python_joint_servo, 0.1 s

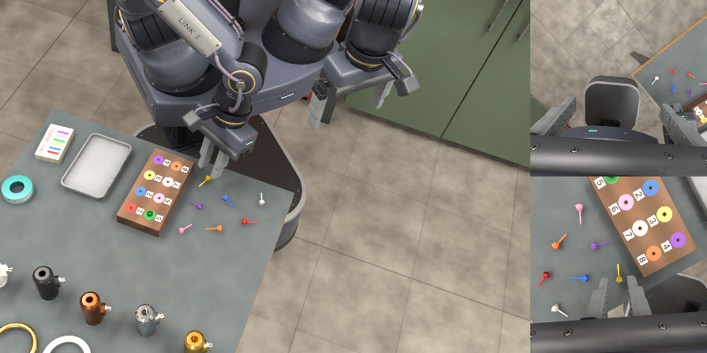R joints 8 17 28 127 -51 59 125, 351 -208 42, 9 -24 -97, -94 -34 0, 22. L joints -41 35 -2 68 -14 90 40, 446 -24 233, 0 0 -100, 0 -100 0, 110. Torso joints 404. Camera 926 -520 972, -46 35 -82, 44 89 13
right.servo_j([0.145, 0.295, 0.495, 2.213, -0.898, 1.025, 2.175])
right.gripper.move(0.022)
left.servo_j([-0.710, 0.607, -0.039, 1.194, -0.250, 1.567, 0.706])
left.gripper.move(0.110)
torso.move(0.404)

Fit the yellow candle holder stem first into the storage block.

right.servo_j([0.169, 0.328, 0.526, 2.225, -0.936, 1.018, 2.223])
left.servo_j([-0.710, 0.605, -0.039, 1.196, -0.249, 1.565, 0.706])
